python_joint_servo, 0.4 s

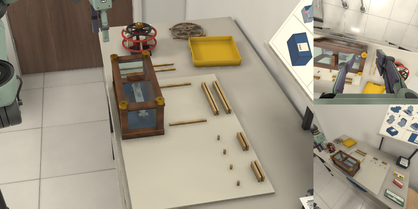R joints -100 110 63 103 62 110 156, 532 287 234, 0 0 -100, -18 98 0, 57. Torso joints 564. Base. Camera 458 -913 891, 16 76 -62, 98 -20 0
arm.servo_j([-1.743, 1.925, 1.098, 1.800, 1.086, 1.912, 2.728])
arm.gripper.move(0.057)
torso.move(0.564)
base.move(0.000, 0.000, 0.000)

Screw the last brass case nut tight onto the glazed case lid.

arm.servo_j([-1.751, 1.924, 1.093, 1.810, 1.081, 1.917, 2.725])
arm.gripper.move(0.060)
